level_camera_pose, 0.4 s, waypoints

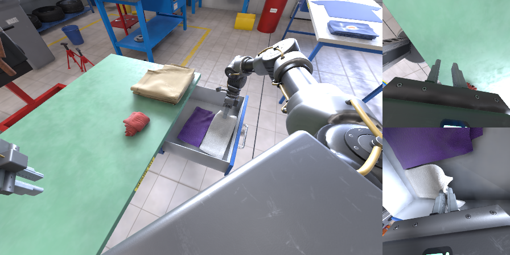R 196 646 552, -18 91 -37, 40 41 82, 7. L -377 364 97, 0 100 0, -50 0 87, 28. Base. Head -30 54. Camera 1364, 0 81 59, 100 0 0
R549662388482591463540541582007 L406591274500600500450500587028 B500500500 E500500

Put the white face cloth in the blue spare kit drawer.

R552669393481590461540543581047
